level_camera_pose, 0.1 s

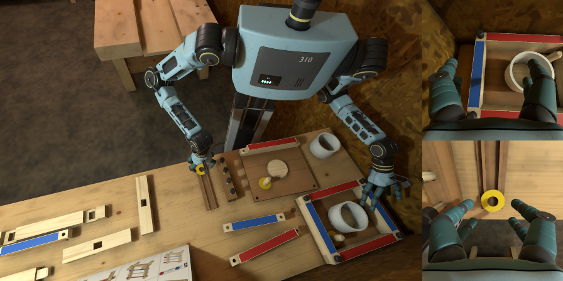R -12 833 351, 0 100 0, -96 0 -29, 60, tips 19 -38 131, 19 38 131, -19 37 131, -19 -37 131. L 701 751 178, 22 71 -67, -95 0 -31, 112, tips 19 66 131, 19 -66 131, -19 -66 131, -19 66 131. Base. Camera 906, 3 86 50, 100 -4 0
R497708338500600500404500471060t500500500i500500500m500500500r500500500 L675688295522571433405500469112t500500500i500500500m500500500r500500500 B500500500

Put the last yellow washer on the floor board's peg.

R497712338500600500404500472060
